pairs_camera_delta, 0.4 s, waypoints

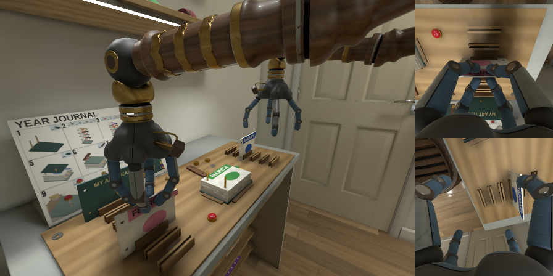R 258 -52 771, 1 95 30, 19 -30 94, 178, tips 0 -99 179, 99 0 179, 0 99 179, -99 0 179. L -134 136 423, 1 95 30, 13 29 -95, 25, tips 0 21 179, 24 0 179, 0 -24 179, -21 0 179. Base. Camera 1168, -1 -95 -30

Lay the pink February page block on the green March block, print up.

R: position x=-13 y=+2 z=-16 rotation rx=+0.4 ry=-1.7 rz=+0.4 grip=+1 thumb thumb_x=+0 thumb_y=+0 thumb_z=+1 index index_x=+0 index_y=+0 index_z=+1 middle middle_x=+0 middle_y=+0 middle_z=+0 ring ring_x=+0 ring_y=+0 ring_z=+1 | L: position x=+1 y=+3 z=+1 rotation rx=+0.1 ry=-0.1 rz=+0.3 grip=-15 thumb thumb_x=+0 thumb_y=-8 thumb_z=+0 index index_x=-8 index_y=+0 index_z=+0 middle middle_x=+0 middle_y=+7 middle_z=+0 ring ring_x=+8 ring_y=+0 ring_z=+0 | base forward=+0 left=+0 turn_left=+0.0
